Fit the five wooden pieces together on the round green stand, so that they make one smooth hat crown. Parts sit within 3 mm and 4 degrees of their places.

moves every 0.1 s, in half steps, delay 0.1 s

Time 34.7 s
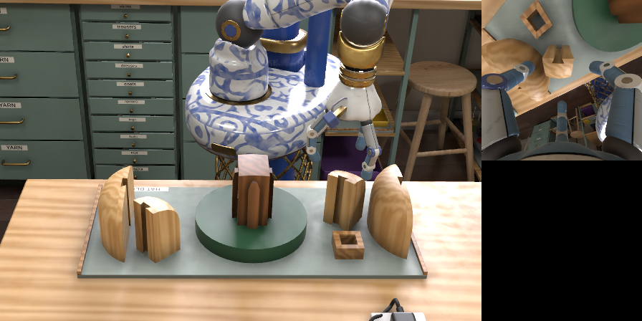C532 R550661521500600500454500589094t500445647i548528646m453528646e565604600

R502528492498504499500i496497500e509520495
R502536492497504501500t500503500i496497500m504497500
R500540496t500503500i496498500m504497500
R501540498t500504500i496497500m504497500
R500532500t500505500i496497500m504497500
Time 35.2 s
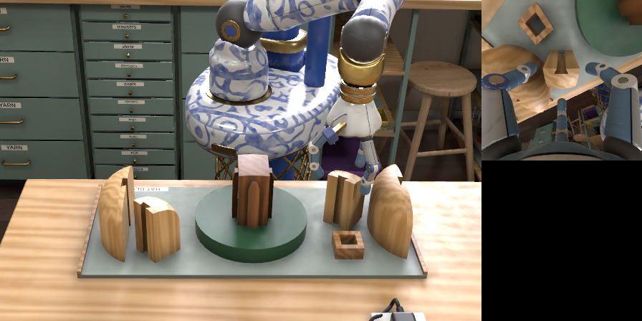C532 R550669519500600498456501590083t500449647i543525647m458524647e567608599

R500522500t500505500i496497500m504497500
R500510500t500505500i496498500m505497500
Rt500505500i495498500m505498500
Rt500505500i495498500m505497500
Rt500505500i495497500m505497500
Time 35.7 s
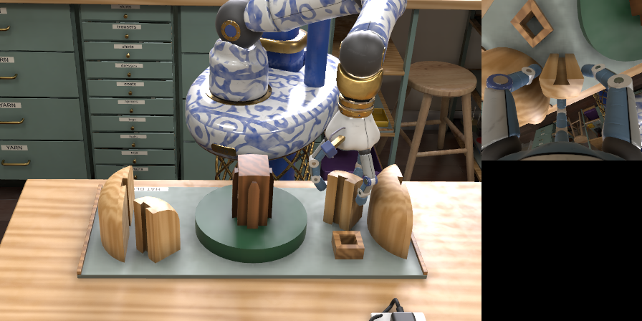C532 R550674519500600498456501590069t500456647i537521647m465520647e568610599

Rt500505500i495497500m505497500
Rt500505500i495497500m505497500
Rt500505500i499499500m501500500
Rt500504499i495497498m505497498
Rt500509498i488493496m512493496
R497500501t500514496i481489493m519489493
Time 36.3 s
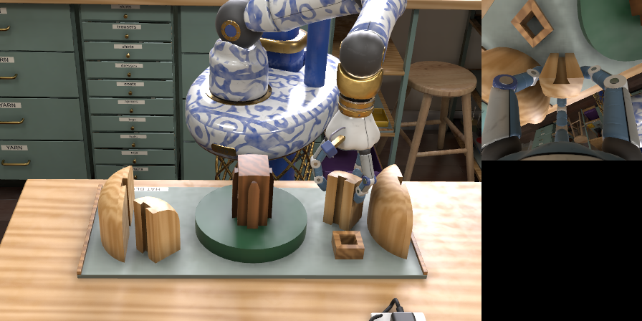C532 R550674519500600498456501590058t500462647i532519647m470518647e568610599

Rt500515496i481488493m519489493
Rt500514495m516491493
R500496500m515492494
R500478500
R500454500t500514496
